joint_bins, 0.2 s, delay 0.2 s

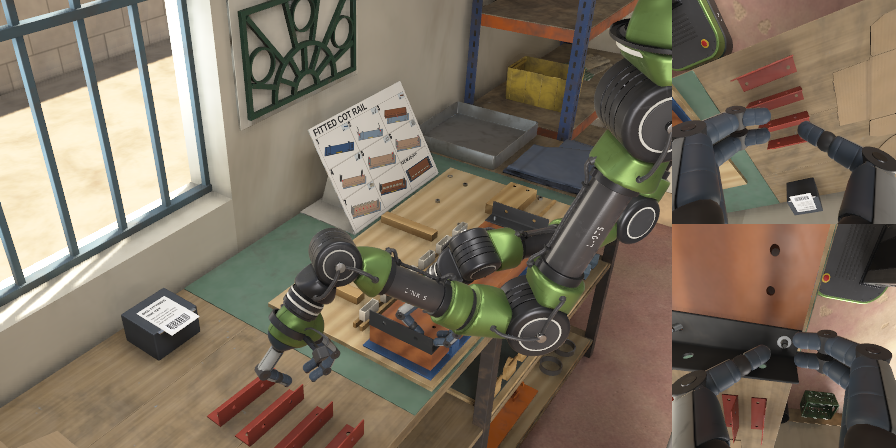R joints -63 20 78 -30 -71 -129, 382 249 83, 0 0 -100, -97 -26 0, 22, tips 0 -22 130, 12 17 130, -12 17 131. L joints 41 12 107 -16 -82 -158, 440 572 194, 0 0 -100, 41 91 0, 26, tips 0 22 129, 12 -21 130, -12 -21 130. Torso joints 704. Base. Camera -137 1187 1033, 53 -66 -54, -79 -62 -2

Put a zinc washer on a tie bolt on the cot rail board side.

128 128 129 128 127 127 38 128 129 128 128 128 128 128 128 128 128 128 128 128 128 128 53 128 128 128 128 128 128 128 128 128 128 128 128 128
